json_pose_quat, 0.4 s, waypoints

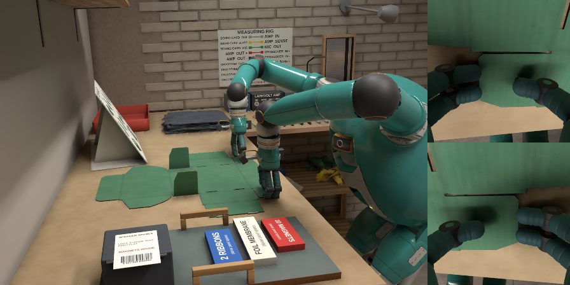R 449 -175 4, -1 13 -99, 0 -99 -13, 29, tips 0 -22 129, 12 24 131, -12 24 132. L 449 166 6, -1 -14 -99, 0 -99 14, 29, tips 0 22 129, 12 -24 132, -12 -24 132. Base. Camera 749 1202 455, -14 -95 -27, -99 16 -3
{"right": {"position": [0.449, -0.175, 0.004], "rotation": [0.065, -0.998, 0.001, 0.003], "gripper": 0.029, "thumb": [0.000, -0.022, 0.129], "index": [0.012, 0.024, 0.131], "middle": [-0.012, 0.024, 0.132]}, "left": {"position": [0.449, 0.166, 0.006], "rotation": [0.069, 0.998, 0.001, -0.005], "gripper": 0.029, "thumb": [0.000, 0.022, 0.129], "index": [0.012, -0.024, 0.132], "middle": [-0.012, -0.024, 0.132]}, "base": [0.000, 0.000, 0.000]}

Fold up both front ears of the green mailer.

{"right": {"position": [0.449, -0.153, 0.046], "rotation": [0.083, -0.997, -0.003, 0.003], "gripper": 0.018, "thumb": [0.000, -0.023, 0.129], "index": [0.012, 0.020, 0.131], "middle": [-0.012, 0.020, 0.131]}, "left": {"position": [0.450, 0.143, 0.049], "rotation": [0.085, 0.996, 0.002, -0.006], "gripper": 0.016, "index": [0.012, -0.020, 0.130], "middle": [-0.012, -0.020, 0.131]}}
